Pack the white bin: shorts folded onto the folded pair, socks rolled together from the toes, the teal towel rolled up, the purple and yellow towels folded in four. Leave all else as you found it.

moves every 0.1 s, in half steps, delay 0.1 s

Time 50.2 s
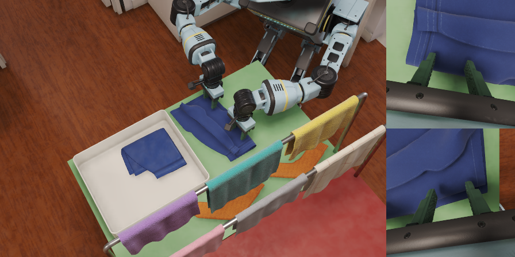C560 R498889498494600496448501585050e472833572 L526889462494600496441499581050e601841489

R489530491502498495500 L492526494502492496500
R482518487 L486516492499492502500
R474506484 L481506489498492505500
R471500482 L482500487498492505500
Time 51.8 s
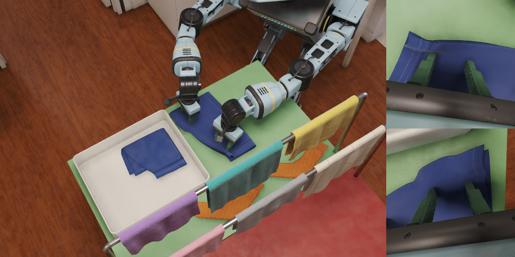C560 R474894483493600495447500585050e480839563 L509893452481597489425493565050e584844499

R488474492492500512500 L494476495496492509500
R495466498493502510500 L498468499497496507500
R498464499494502508500 L500466500498498505500
R496464498497500507500 L500464500498498504500
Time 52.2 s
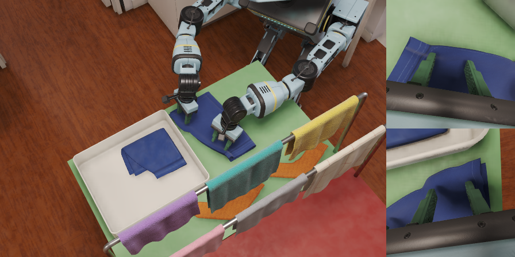C560 R471889481485598490448501585050e480836564 L507889450475595484422489561050e588843497

R498466499498500505500 L500466500499498502500
R500472500498500504500 L500472500499498502500
R497480501498500504500 L500480500
L500490500
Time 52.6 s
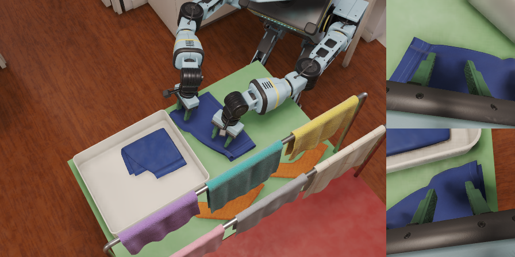C560 R471882481481597488448500585050e480832565 L507881450473595483421488560050e589839496

R500498500
hold
hold
R501496522501496498500
